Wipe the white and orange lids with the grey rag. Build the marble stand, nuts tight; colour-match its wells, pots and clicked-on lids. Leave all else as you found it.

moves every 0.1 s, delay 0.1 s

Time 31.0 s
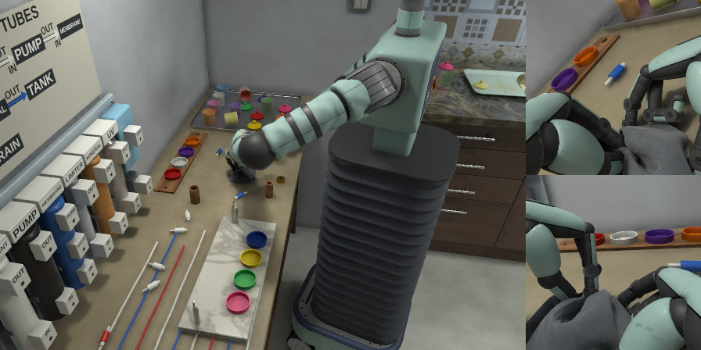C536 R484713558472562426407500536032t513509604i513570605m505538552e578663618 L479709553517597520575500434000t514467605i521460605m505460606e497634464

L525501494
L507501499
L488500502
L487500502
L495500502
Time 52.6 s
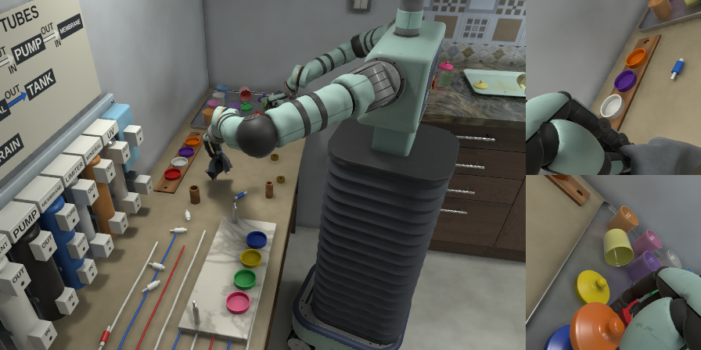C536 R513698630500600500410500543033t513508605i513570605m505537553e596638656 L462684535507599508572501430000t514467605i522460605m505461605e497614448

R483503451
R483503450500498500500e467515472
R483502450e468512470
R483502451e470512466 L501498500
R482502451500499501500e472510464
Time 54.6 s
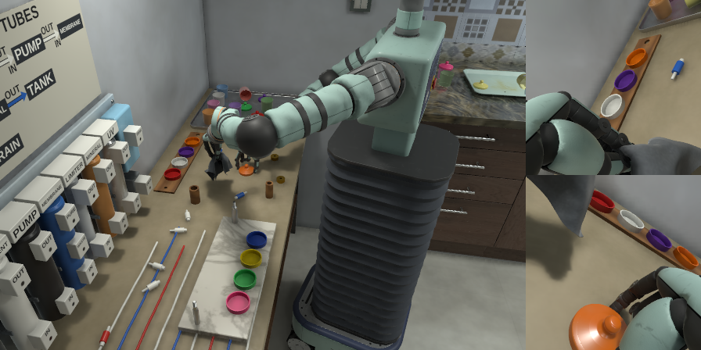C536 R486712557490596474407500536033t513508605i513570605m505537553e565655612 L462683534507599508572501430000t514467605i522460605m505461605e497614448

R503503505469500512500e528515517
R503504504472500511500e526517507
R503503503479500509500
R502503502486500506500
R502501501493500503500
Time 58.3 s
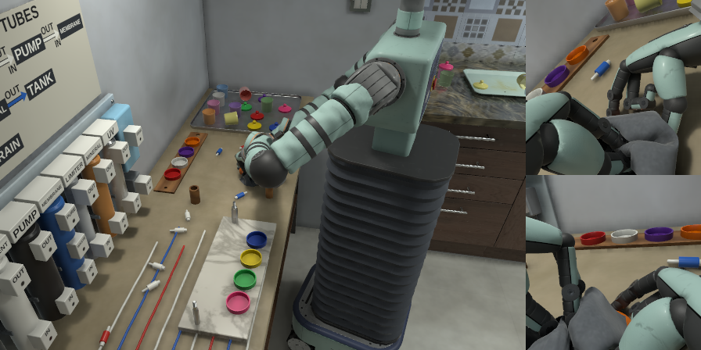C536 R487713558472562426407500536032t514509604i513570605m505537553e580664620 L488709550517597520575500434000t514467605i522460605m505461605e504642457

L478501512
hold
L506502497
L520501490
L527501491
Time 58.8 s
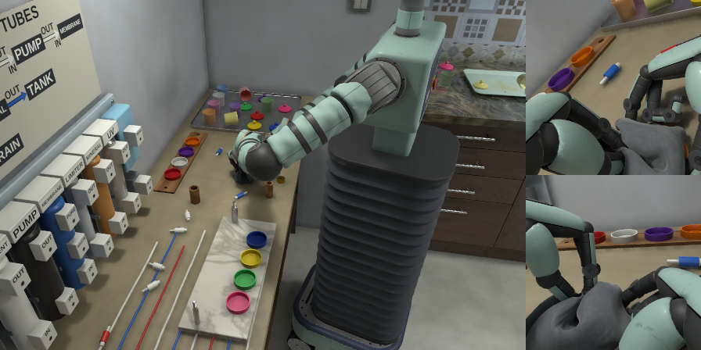C536 R487713558472561426407500536032t514509604i513570605m505537553e580664620 L482709553517597519575500434000t514467605i522460605m505461605e501640460

L517501496
L495501501
L480501507
L477501512
L489501507
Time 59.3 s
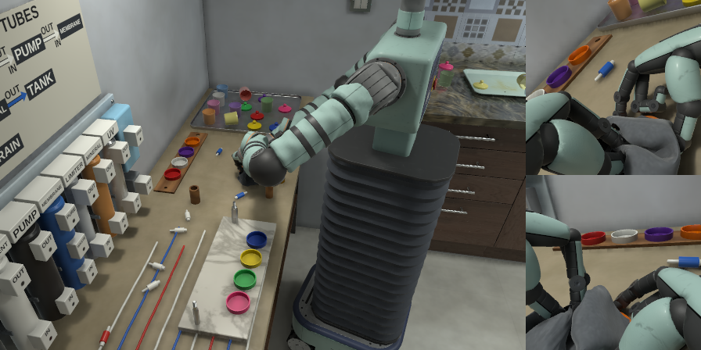C536 R487713558472562427407500536032t514509604i513570605m505537553e580664620 L484709551517597520575500434000t514467605i521460605m505461605e502641459

L507501496
L520501490
L526501492
L516501497
L495501501
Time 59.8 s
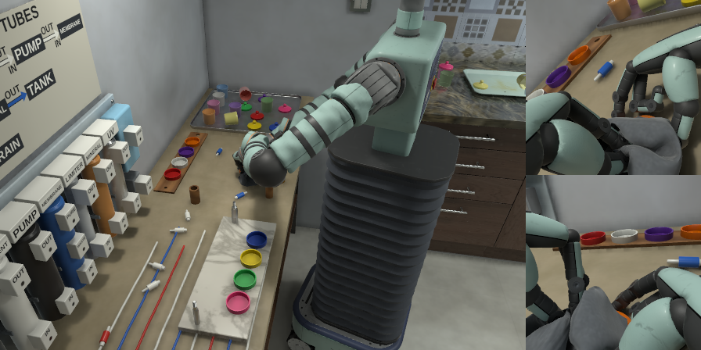C536 R487713558472562426407500536032t514509604i513570605m505537553e580664620 L487709551517597519575500434000t514467605i522460605m505461605e504642457

L486501502
L491501502
hold
hold
L499501502
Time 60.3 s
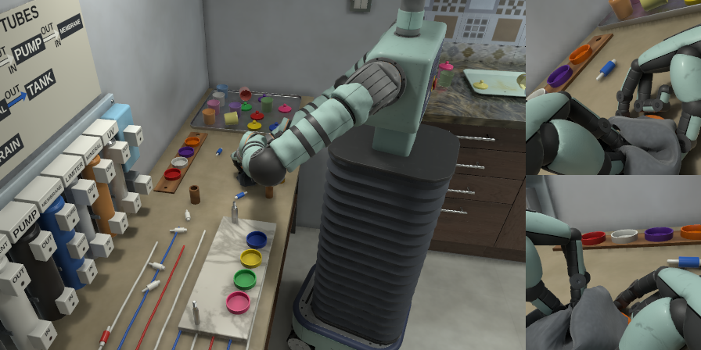C536 R487713558472562426407500536032t514509604i513570605m505537553e580664620 L484709551517597519575500434000t514467605i522460605m505461605e503641458

L491501507
L486501511
L497501503
L514501492
L524501490
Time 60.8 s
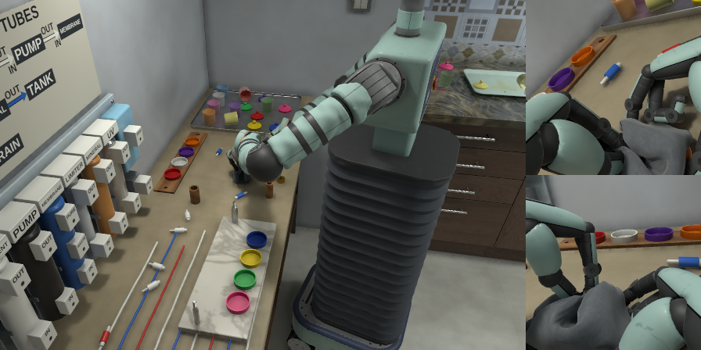C536 R487713558472561426407500536032t514508604i513569605m505537553e580664620 L481709553517597519575500434000t514467605i522460605m505461605e501641460

L524501494
L506501499
L486501503
L478501509
L480501512
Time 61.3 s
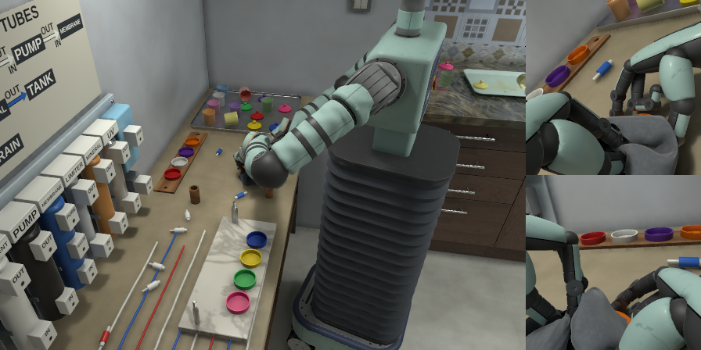C536 R487713558472562427407500536032t514509604i513570605m505537553e580664620 L485709551517597520575500434000t514467605i522460605m505461605e503642458

L496501503
L514501493
L525501491
L525501494500499500500
L507501499
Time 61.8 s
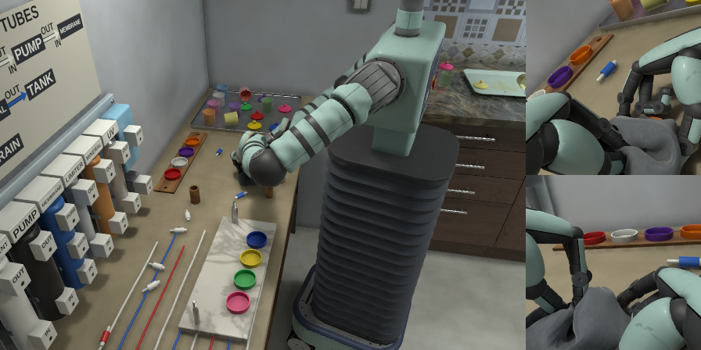C536 R487713558472561426407500536033t514508604i514569605m505537553e580664620 L484709551517597519575500434000t514467605i522460605m505461605e504642457

L487501504
L478500510
L480501512
L496501503i493513493
L514501493
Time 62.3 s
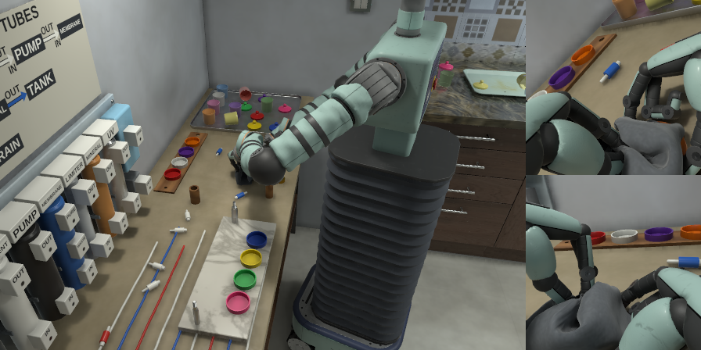C536 R487713558472562426407500536032t514509604i513570605m505537553e580664620 L481709553517597520576500435000t514467605i522460605m505461605e502642461

L525501491
L525501494
L507501499
L487501504
L478501509
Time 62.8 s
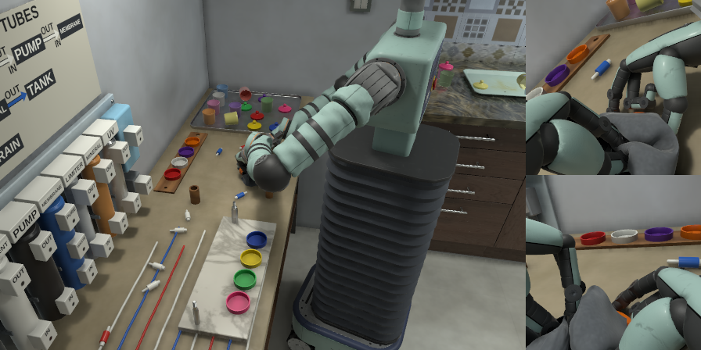C536 R487713558472562427407500536032t514509604i513569605m505537553e580664620 L487710550517597520576500435000t514467605i522460605m505461605e505644456

L480502512
L496502503
L514501492
L524501490
L524501495
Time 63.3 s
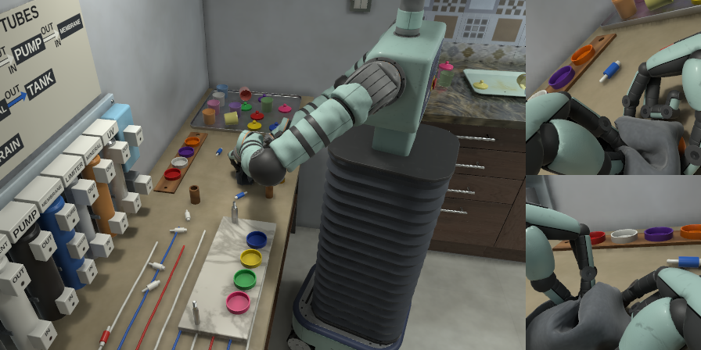C536 R487713558472561426407500536032t514508604i514569605m505537553e580664620 L483709552517597519576500435000t514467605i522460605m505461605e504643458

L506501499
L486501503
L478501508
L480501511
L496501503
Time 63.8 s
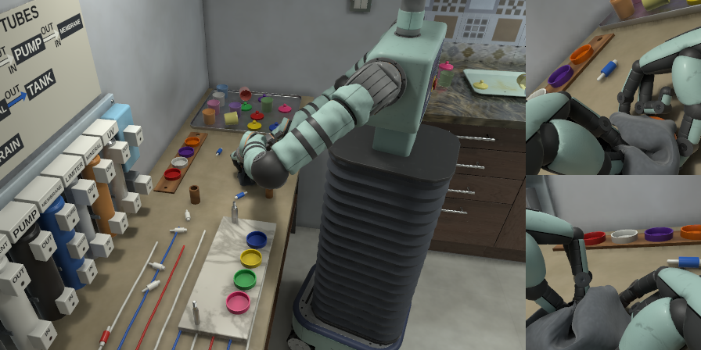C536 R487713558472562426407500536032t514509604i513570605m505537553e580664620 L483709552517597520576500435000t514467605i522460605m505461605e504643459

L514501493
L525501491
L525501495
L506501499
L487501503
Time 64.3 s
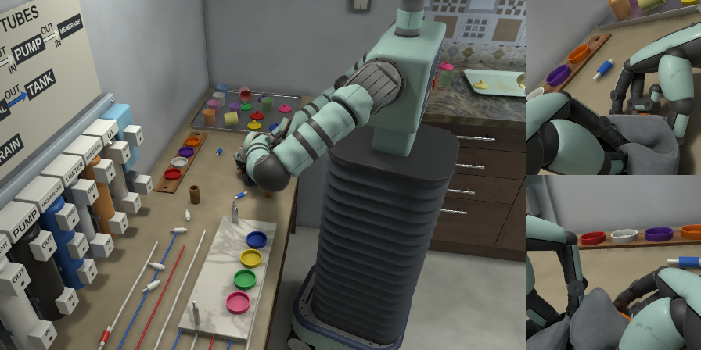C536 R487713558472562426407500536032t514508604i513569605m505537553e580664620 L488709550517597520576500435000t514467605i522460605m505461605e506645456

L478501509
L480501512
L497501504
L514501493
L524501491
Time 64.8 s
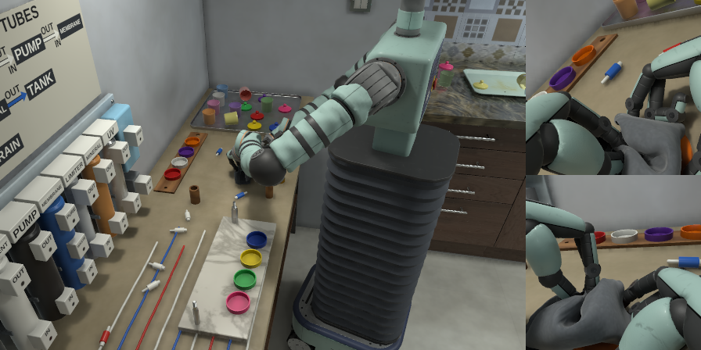C536 R487713558472562426407500536032t514508604i513569605m505537553e580664620 L480709553517597520576500435000t514467605i522460605m505461605e503643460

L525501494
L507501499
L487501504
L478501509
L480501512
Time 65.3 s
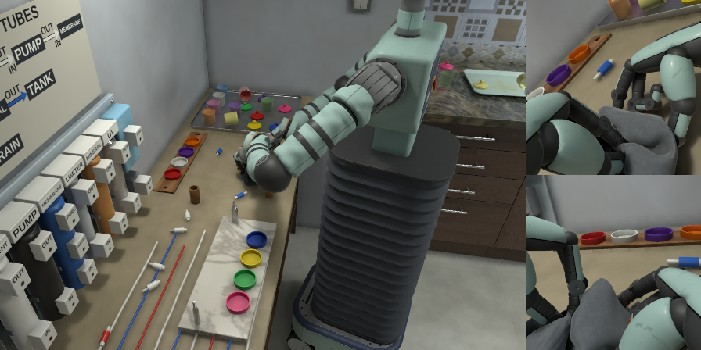C536 R487713558472562427407500536032t514509604i513569605m505537553e580664620 L485709551517597520576500435000t514467605i522460605m505461605e505645457

L497501504
L514501493
L524501490
L525501494
L507501499
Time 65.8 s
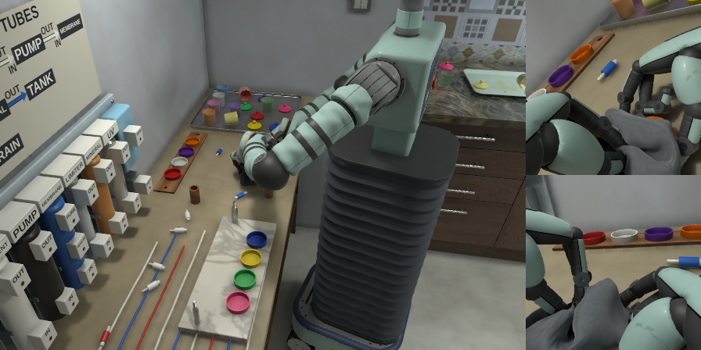C536 R487713558472562426407500536033t514508604i513569605m505537553e580664620 L485709551517597520576500435000t514467605i522460605m505461605e506645457

L486501504
L478501510
L481502512
L497501503
L513501492
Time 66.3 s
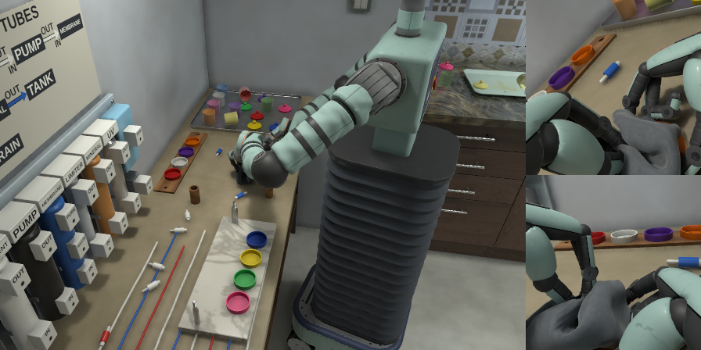C536 R487713558472562427407500536032t514509604i513570605m505537553e580664620 L481709553517597520576500435000t514467605i522460605m505461605e504644460

L524501491
L525501494
L507501499
L486501503
L478500509
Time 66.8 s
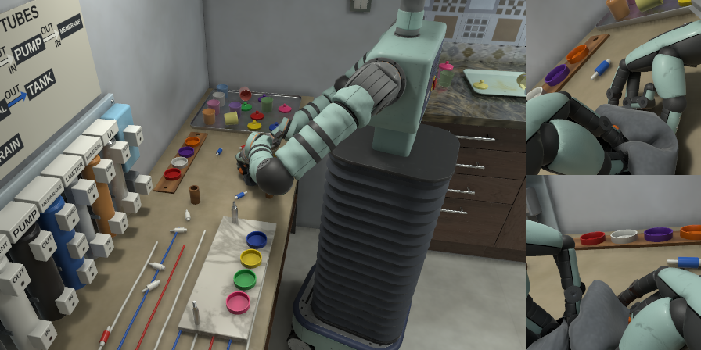C536 R487713558472562427407500536032t514509604i513570605m505537553e580664620 L488710550517597520576500435000t514467605i522460605m505461605e507646456

L480501512
L496501503
L514501492
L524501491
L524501494
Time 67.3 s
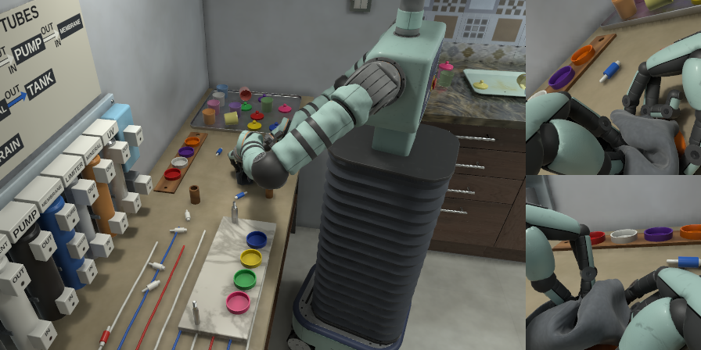C536 R487713558472561426407500536032t514509604i513570605m505537553e580664620 L483709552517597519576500435000t514467605i522460605m505461605e505645458

L507501499
L487501503
L478501509
L480502512
L496501503
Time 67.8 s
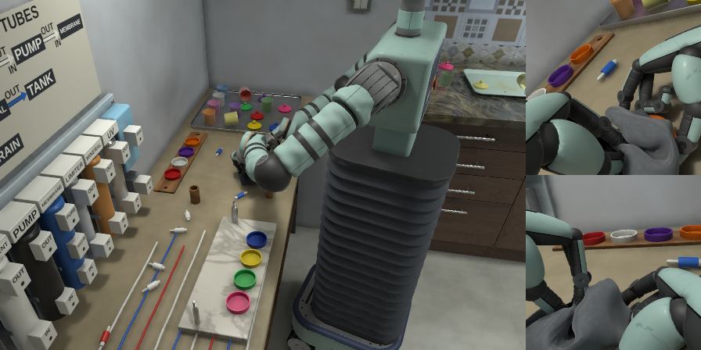C536 R487713558472562427407500536032t514509604i513570605m505537553e580664620 L483710552517597520576500435000t514467605i522460605m505461605e505645458

L513501493
L524501491
L525501494
L507501499
L488501502
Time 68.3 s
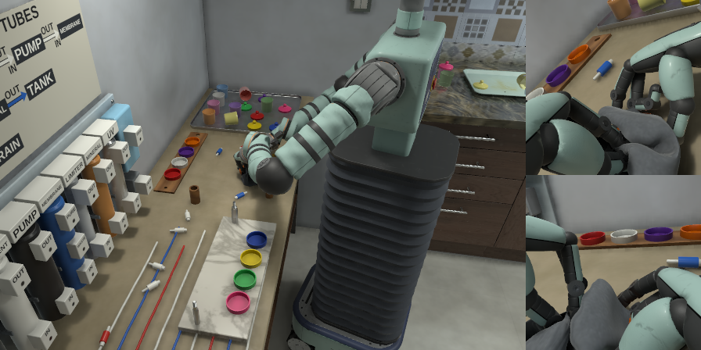C536 R487713558472562426407500536032t514509604i513570605m505537553e580664620 L488710550517597520576500435000t514467605i522460605m505461605e508647456

L487500502
hold
hold
hold
hold
L500492501
